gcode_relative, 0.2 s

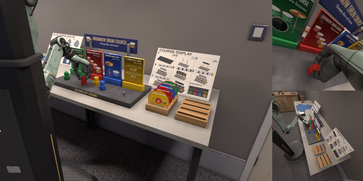R 441 -111 77, 0 -2 -100, 51 -86 2, 25, tips 19 32 149, 31 76 150, 8 75 150, -14 52 67. Base. Camera -652 -425 485, 91 -4 -41, -2 -100 4

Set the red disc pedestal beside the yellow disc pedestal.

G91 G1 X-0.1 Y0.0 Z7.5 A0.0 B0.0 C0.0 S31.3
M100 (thumb) -0.1 -5.0 0.1
M100 (index) -0.5 5.3 0.1
M100 (middle) 0.0 5.7 0.1
M100 (ring) 0.0 -0.5 1.5
